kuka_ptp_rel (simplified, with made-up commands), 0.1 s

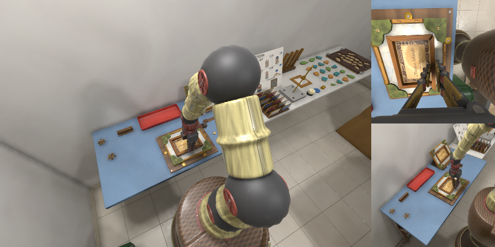R joints 14 -2 44 113 -1 28 -98, 384 -89 71, -7 1 -100, -99 9 7, 12. Torso joints 267. Base. Camera 38 153 899, 50 -30 -81, -52 -86 0

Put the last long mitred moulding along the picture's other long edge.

PTP_REL {A1 0.19, A2 0.26, A3 0.18, A4 -0.14, A5 -0.04, A6 -0.30, A7 -0.16}
GRIP(0.2)
